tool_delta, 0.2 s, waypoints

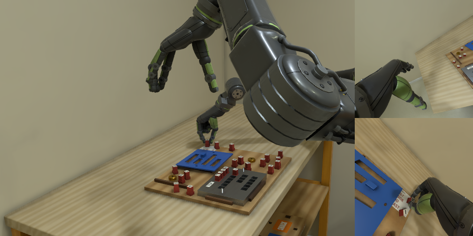R 89 472 1336, 0 100 0, -93 0 37, 0, tips 15 36 124, 17 59 125, 7 43 70, -10 40 62, -21 40 56. L 9 146 745, 0 100 0, 91 0 -41, 96, tips 15 12 123, 21 -106 124, 4 -106 125, -13 -107 122, -28 -104 102. Base. Camera 515, -1 27 96, 100 5 0

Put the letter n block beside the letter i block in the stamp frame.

R501500482500500500499t501511497i501490497m500500497r500500497l500500499 L500500500500500500500
